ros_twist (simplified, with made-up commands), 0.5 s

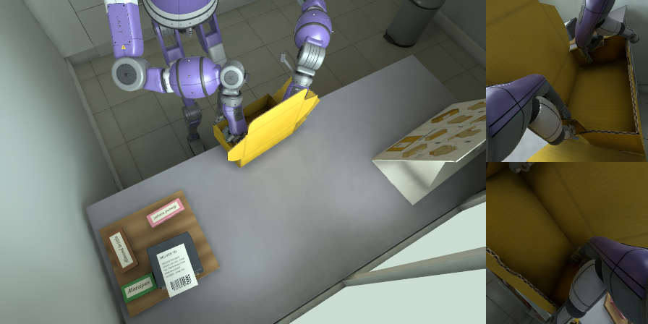R 464 -104 45, -17 -41 -90, 97 10 -22, 70, tips 16 -11 123, 15 105 123, 6 44 74, -10 40 65. L 495 94 50, 1 -11 -99, -67 74 -9, 5, tips 13 -34 123, 16 -63 126, 6 -44 65, -10 -42 58. Base. Camera 920 -320 935, -35 22 -91, 48 88 3

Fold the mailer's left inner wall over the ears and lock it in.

right_twist: {linear: {x: 0.000, y: 0.000, z: 0.001}, angular: {x: 0.00, y: 0.00, z: 0.00}}
right_gripper: {position: 0.067}
right_thumb: {thumb_x: -0.002, thumb_y: 0.000, thumb_z: 0.000}
right_index: {index_x: 0.000, index_y: 0.000, index_z: 0.000}
right_middle: {middle_x: 0.000, middle_y: 0.000, middle_z: 0.000}
right_ring: {ring_x: 0.000, ring_y: 0.000, ring_z: 0.000}
left_twist: {linear: {x: -0.026, y: 0.040, z: 0.142}, angular: {x: -0.04, y: -0.06, z: -0.01}}
left_gripper: {position: 0.016}
left_thumb: {thumb_x: 0.000, thumb_y: 0.001, thumb_z: 0.001}
left_index: {index_x: 0.000, index_y: -0.002, index_z: 0.000}
left_middle: {middle_x: 0.000, middle_y: 0.000, middle_z: 0.010}
left_ring: {ring_x: 0.000, ring_y: 0.002, ring_z: 0.010}
cmd_vel: {linear: {x: 0.000, y: 0.000}, angular: {z: 0.000}}
